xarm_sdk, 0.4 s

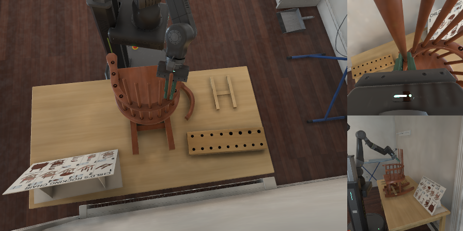R 231 -525 436, -3 -66 -75, -100 5 0, 10. Base. Camera 231 -891 1303, 3 32 -95, 99 12 7
arm.set_servo_cartesian([230.6, -525.2, 435.9, 179.9, -41.5, -92.8])
arm.set_gripper_position(80)
base.move(0.0, 0.0, 0.0)

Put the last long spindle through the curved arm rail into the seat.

arm.set_servo_cartesian([230.0, -525.2, 430.4, 180.0, -41.5, -92.8])
arm.set_gripper_position(3)
